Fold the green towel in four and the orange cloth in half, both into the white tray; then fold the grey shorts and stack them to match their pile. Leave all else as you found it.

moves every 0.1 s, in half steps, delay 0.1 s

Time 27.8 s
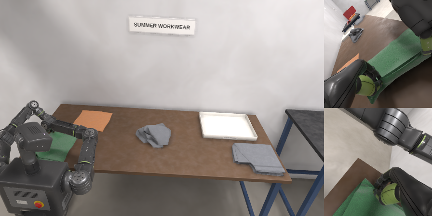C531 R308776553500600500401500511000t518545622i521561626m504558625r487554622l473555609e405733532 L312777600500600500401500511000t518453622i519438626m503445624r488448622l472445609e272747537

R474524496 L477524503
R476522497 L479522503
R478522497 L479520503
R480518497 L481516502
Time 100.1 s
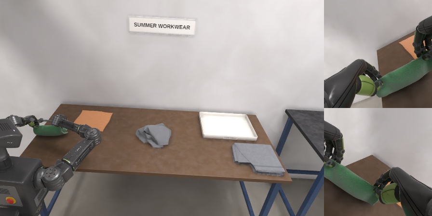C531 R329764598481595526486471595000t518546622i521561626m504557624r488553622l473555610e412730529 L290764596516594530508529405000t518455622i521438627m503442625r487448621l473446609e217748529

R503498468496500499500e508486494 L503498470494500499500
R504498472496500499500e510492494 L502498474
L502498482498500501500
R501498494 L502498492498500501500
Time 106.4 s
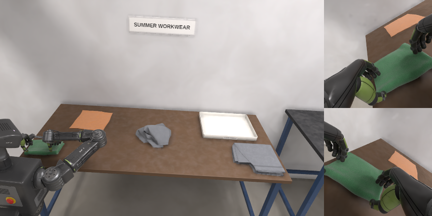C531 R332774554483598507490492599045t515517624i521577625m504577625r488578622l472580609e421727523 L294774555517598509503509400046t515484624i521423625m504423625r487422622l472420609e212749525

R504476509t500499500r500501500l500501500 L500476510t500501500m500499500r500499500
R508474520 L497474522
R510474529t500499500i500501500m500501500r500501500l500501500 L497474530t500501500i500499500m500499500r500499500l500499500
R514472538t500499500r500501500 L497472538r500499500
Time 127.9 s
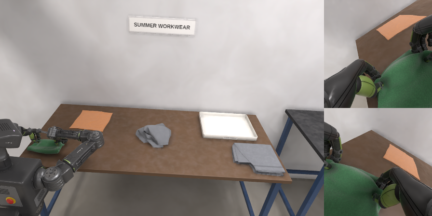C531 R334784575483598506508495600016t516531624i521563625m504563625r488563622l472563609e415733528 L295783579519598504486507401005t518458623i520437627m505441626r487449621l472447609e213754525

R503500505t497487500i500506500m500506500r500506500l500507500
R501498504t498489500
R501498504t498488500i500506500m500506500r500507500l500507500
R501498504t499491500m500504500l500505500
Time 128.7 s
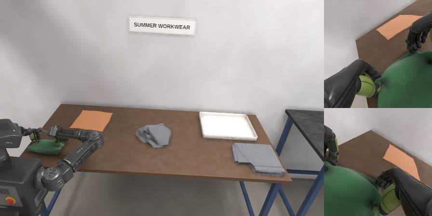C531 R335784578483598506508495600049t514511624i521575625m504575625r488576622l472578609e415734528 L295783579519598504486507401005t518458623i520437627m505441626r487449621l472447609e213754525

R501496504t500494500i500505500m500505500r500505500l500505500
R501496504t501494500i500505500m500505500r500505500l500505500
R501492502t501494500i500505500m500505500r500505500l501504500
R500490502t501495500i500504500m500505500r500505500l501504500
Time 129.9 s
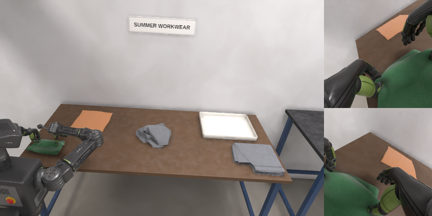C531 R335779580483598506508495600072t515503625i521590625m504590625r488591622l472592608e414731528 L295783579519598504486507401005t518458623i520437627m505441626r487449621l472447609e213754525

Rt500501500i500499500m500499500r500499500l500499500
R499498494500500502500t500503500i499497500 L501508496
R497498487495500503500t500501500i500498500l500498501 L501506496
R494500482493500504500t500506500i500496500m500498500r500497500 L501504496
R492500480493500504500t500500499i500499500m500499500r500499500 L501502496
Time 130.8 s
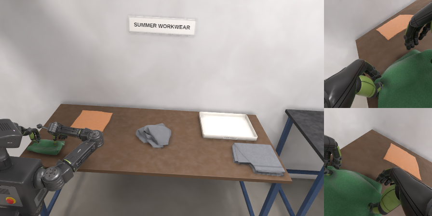C531 R333780576479598500508501600065t515507624i521586625m504587625r488588622l472590609e415732528 L295783579518598503486506401005t518459623i520437627m505441626r487449621l472447609e213754525

R501518496
R501520496e498504501
R500518498
R500514498
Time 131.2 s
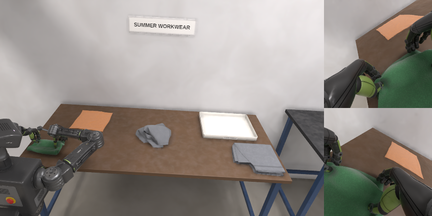C531 R333784575479598500508501600065t515507624i521587625m504587625r488588622l472590609e415734528 L295782579518598503486506401005t518459623i520437627m505441626r487449621l472447609e213754525

R500512498
hold
hold
R500504498498500500500t500502500i500497500m500498500r500498500l500499500
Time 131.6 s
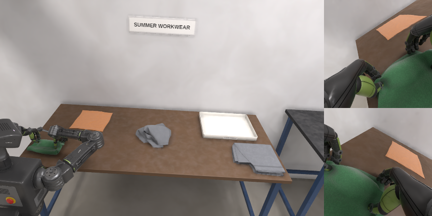C531 R333785575479598500508502600065t515507624i521587625m504587625r488588622l472590609e415734528 L295783579518598503486506401005t518459623i520437627m505441626r487449621l472447609e213754525

Rt500511500i500494500m500497500r500493500l500493500
R501502496t501526497i499486499m500493499
R501502496500500500500t503541490i499479497m500489498r500494500l500495500
Rt503540487i499478496m500486498r500494500l500495500
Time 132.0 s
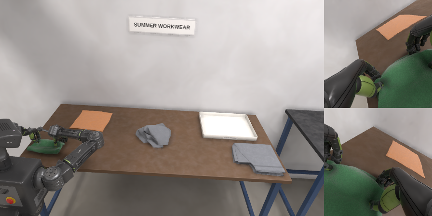C531 R333785575479598499508503600033t517529622i520573624m504580624r488581622l473582609e415734528 L295783579518598503486506401005t518459623i520437627m505441626r487449621l472447609e213754525

Rt501523492i500485497m500487498r500490500l500491500
R503502497498500500500t500504500i500492499m500491500r500489500l500489500
Rt499499502i500494500r500491500l500491500
Rt499494503i500497500m500498501r500497500l500497500
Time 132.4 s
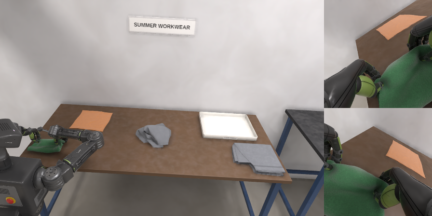C531 R333785575479598499507503600012t517541619i520566624m504569624r488569622l472571609e415734528 L295783579518598503486506401005t518459623i520437627m505441626r487449621l472447609e213754525

R501502496t498488504i500502501m500501501r500502500l500502500
R501502496498500500500t498483504i501505501m500503501r500504500l500504500
Rt498486503i501503501m500500501r500501500l500501500
R501502496t498489502
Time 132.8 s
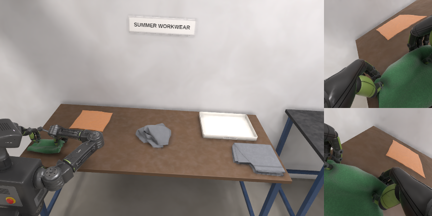C531 R333785575479598498507504600027t517529623i521570625m504570625r488571622l472573609e415734528 L295783579518598503486506401005t518459623i520437627m505441626r487449621l472447609e213754525

R501504496498500501500t498496502i500497500m500496501r500496500l500496500
R501504494t500510498i499494498m500498499r500495500l500495500
Rt501525492i499487496m500495498r500495500l500495500
Rt503537483i499481493m500491496r500496500l500496500
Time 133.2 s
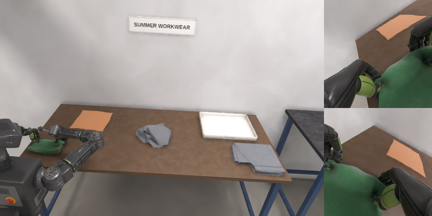C531 R333785574479598497507505600016t517535622i521564624m504567624r488566622l472568609e415735528 L295782579518598503486506401005t518459623i520437627m505441626r487449621l472447609e213754525

R500502498498500500500t503532484i500483494m500491497
Rt503527486m500492498r500498500l500498500
Ri499483494r500497499l500498500
R501502496t503527486i499482494m500491498r500496499l500497500
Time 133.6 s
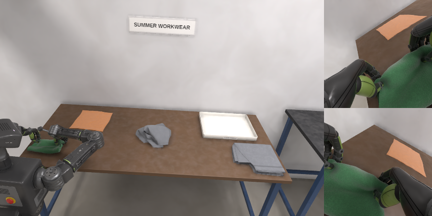C531 R333785574479598496507505600006t517542621i521563623m504564624r488564622l472565609e415735528 L295783579518598503486506401005t518459623i520437627m505441626r487449621l472447609e213754525

R501502496498500500500i499481493
Rt503528485i499480493m501491497r500496500l501497500
R501502496i499479493m501490497
R501502494498500500500
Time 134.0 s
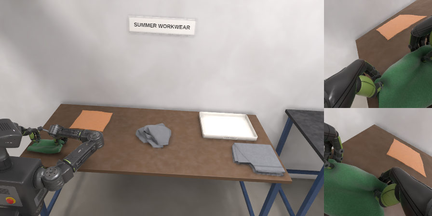C531 R333785574479598496507506600006t517542621i521562624m504563624r488561622l473562609e415734528 L295783579518598503486506401005t518459623i520437627m505441626r487449621l472447609e213754525

Rt503529484i499479492m500490496r500497500l500498500
Rt503530483i498479492m500489496
Rr500497499l500498500
Ri498478492
Rt503531483
Ri498478491m500489495r500498500l500499500
Rt503532482r500497500
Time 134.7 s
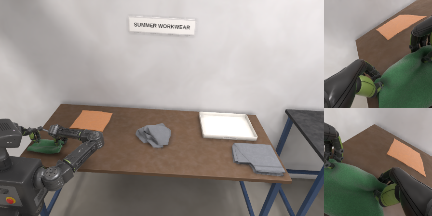C531 R333785574479598495507506600005t518541622i523561625m504561625r487558622l473558609e415734528 L295783579518598503486506401005t518459623i520437627m505441626r487449621l472447609e213754525

Ri498477491l500499500
R500502498 L500502498
R500500498m501489496
R501496496t503533482l500499500 L501500496
R501494496 L501498496
R500490498t503533481i497477490m500488495r500498499 L501496496
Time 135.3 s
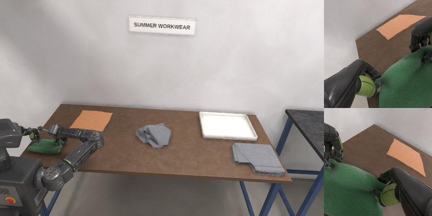C531 R333784573479598495507507600005t518541622i523561626m504561625r487556622l472557609e415734528 L295782579518598503486506401005t518459623i520437627m505441626r487449621l472447609e213754525

R500486498t503534481i496476490r500497499l500499500 L501494496
R500482498 L500490498
R500478498502500500500i489481492m501487495l500499500 L500486498
R502472499504500501500l500499500 L500476498
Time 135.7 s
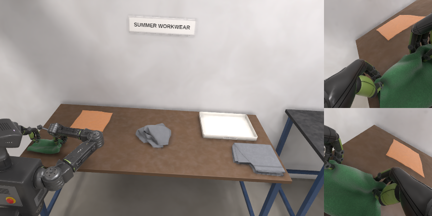C531 R333781573479598495507506600002t519543622i530558625m503561625r487554621l472556609e415733528 L295781579518598503486505401005t518459623i520437627m505441626r487449621l472447609e214753525

R503466497504500501500t502533480i490480491 L500468498
R501460496504500499500t504533480i493477490m502487494r500499500l500499500 L502460499
R500456498504500499500 L502454499
R500454498e499474496 L500452498
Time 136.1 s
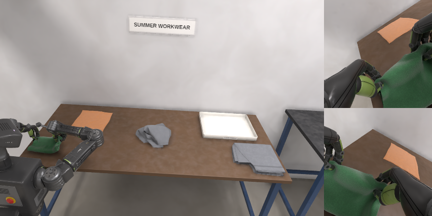C531 R333774573479598498507503600002t515544622i518561626m503561626r487553621l472555609e415729527 L295773579518598503486505401005t518459623i520437627m505441626r487449621l472447609e215750527

R500452498504500501500i502474489e499470494 L500450498
R501454496t505532481 L501450496
R503454497 L501452496
R502460499502500500500t503533481 L500458498e505474505
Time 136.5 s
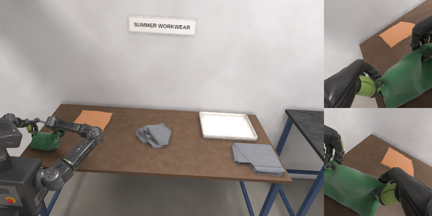C531 R333764573479598500507502600002t518544622i521561626m504561626r487553621l472555609e415723526 L295763579518598503486506401005t518459623i520437627m505441626r487449621l472447609e216746528

R500466498i498475489 L500466498
R500480498502500499500 L502478499
R500494498
R500498498
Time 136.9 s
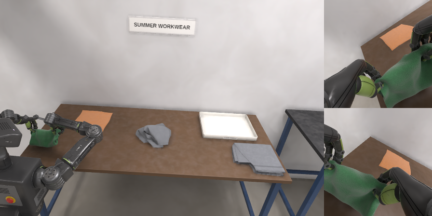C531 R333760573480598501507500600002t519544622i524561626m504561626r487553621l472555609e415721526 L295759579518598503486505401005t518459623i520437627m505441626r487449621l472447609e217742529

hold
hold
R513484507502500500500 L511484507
R523470516 L523470516502500500500
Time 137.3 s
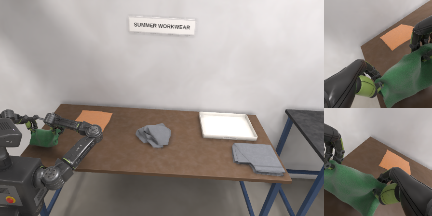C531 R334759574480598502507500600002t519544622i524561626m504560626r487553621l472555609e415721525 L296758580518598503486505401005t518459623i520437627m505441626r487449621l472447609e218742530

R533458524504500501500 L534458522504498501500
R541452528504498501500 L539452527504498501500
R544446531506498499500 L542446530506498499500
R544444533 L544444531
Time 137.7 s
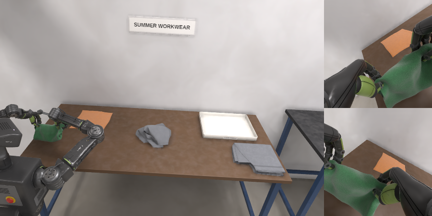C531 R342749581480598504506497600002t519544622i524561626m504560626r487553621l472555609e419719522 L304748586518598506487508401005t518459623i520437627m505441626r487449621l472447609e227737536

R542446532504500499500 L542444530506500499500
R540450532504500499500 L539448527
R533456524506498501500 L533456524504498499500
R527464518 L527466518504498499500
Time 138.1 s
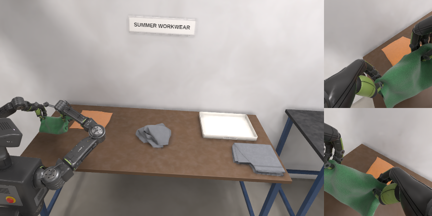C531 R350739588480598507506494600002t519544622i524561626m504560626r487553621l472555609e421717520 L312738593518598508487511401005t518459623i520437627m505441626r487449621l472447609e237731541

R516478510502500499500 L514480509
hold
hold
L499498498
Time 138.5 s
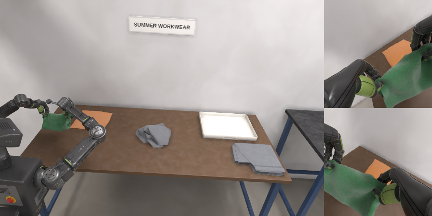C531 R352737589480598508506493600002t519544622i524561626m504560626r487553621l472555609e421716520 L314735594519598510487512402005t518459623i520437627m505441626r487449621l472447609e240729542

hold
hold
R499498498
hold
R499498498
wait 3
B500499500
B500496500
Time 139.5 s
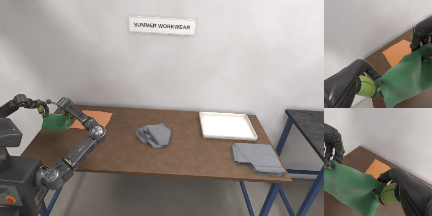C531 R352737589480598508506493600002t519544622i524561626m504560626r487553621l472555609e421716520 L314735594519598510487512402005t518459623i520437627m505441626r487449621l472447609e240729542

R500498498 B501492500
B502488500
B502484501
B502480501
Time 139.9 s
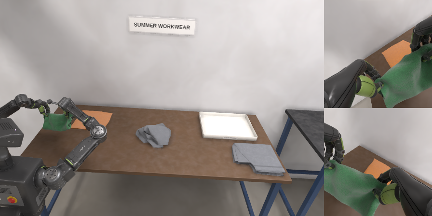C531 R355737589480598508506493600002t519544622i524561626m504560626r487553621l472555609e426716520 L317735594519598510488512402005t518459623i520437627m505441626r487449621l472447609e244729542

B503476501
B503472501
B503469501
B504465501
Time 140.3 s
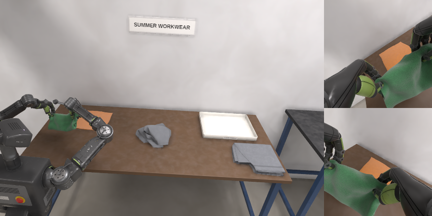C531 R366737590480598508505493600002t519544622i524561626m504560626r487553621l472555609e437716521 L328735595519598510488512401005t518459623i520437627m505441626r487449621l472447609e256729542

B505461501
B505458501
B505455501
B505452501
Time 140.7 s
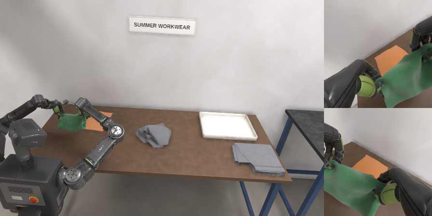C531 R383737590480598508505493600002t519544622i524561626m504560626r487553621l472555609e455716522 L345735595519598510488512401005t518459623i520437627m505441626r487449621l472447609e273729542

B506448502
B506446502
B507443502
B507441502
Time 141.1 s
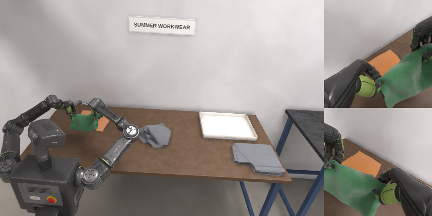C531 R404737591480598508505493600002t519544622i524561626m504560626r487553621l472555609e478716523 L367735596519598510489512401005t518459623i520437627m505441626r487449621l472447609e296729542

B507438502
B507436502
B507434502
B508432502
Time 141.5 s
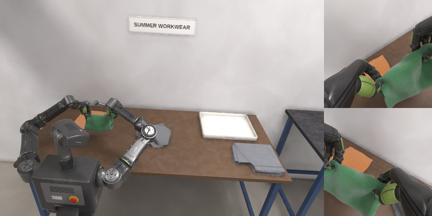C531 R431737592480598507504493600002t519544622i524561626m504560626r487553621l472555609e505716524 L393735597519598510489512401005t518459623i520437627m505441626r487449621l472447609e323729543

B508431502
B508429502
B508428502
B509427502
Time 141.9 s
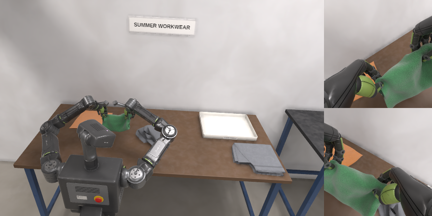C531 R460737594480598507503493600002t519544622i524561626m504560626r487553621l472555609e535716526 L422735598519598510490512401005t518459623i520437627m505441626r487449621l472447609e353729544

B509426502
B508425502
B508426503
B509425503
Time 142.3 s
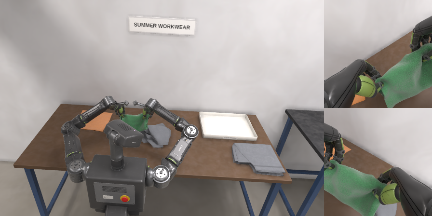C531 R492737595480598507503493600002t519544622i524561626m504560626r487553621l472555609e567716529 L454735599518598510490512401005t518459623i520437627m505441626r487449621l472447609e385729545

B509425502
Rm500487494 B508425502
B508427502
Rl500499500 B508428502
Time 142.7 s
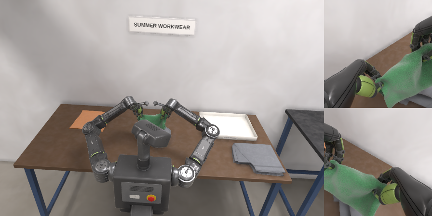C531 R523737597480598507502493600001t519544622i524561626m504560626r487553621l472555609e598716531 L485735601518598510491512401005t518459623i520437627m505440626r487449621l472447609e416729546

Rt502533480m501487494r500499500 B509428502
B508429503
B508430503
B508432502
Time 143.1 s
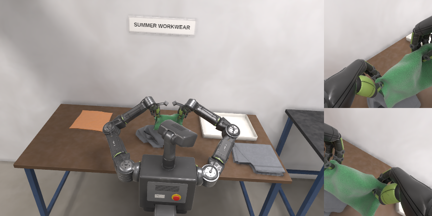C531 R553737599480598507501493600001t520544622i524561626m504559626r487552621l472554609e629716534 L515735603518598510492512401005t518459623i520437627m505440626r487449621l472447609e446729547

B508434501
B507436502
B507438502
B507440502
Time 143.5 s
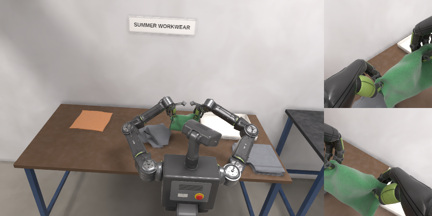C531 R581737601480598507501493600001t520544622i524561626m504559626r487552621l472554609e656716536 L543735605518598511492512401005t518459623i520437627m505440626r487449621l472447609e474729549

B507443502
B506446502
B506448501
B505451501
